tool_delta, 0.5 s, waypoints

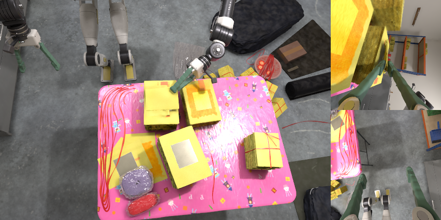R -484 826 472, 4 94 -34, -100 0 -10, 124. L 79 893 413, -72 25 -64, -25 -96 -9, 2. Camera 1035, 4 94 33, 100 -4 0

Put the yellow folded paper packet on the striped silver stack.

L500496500504500498498
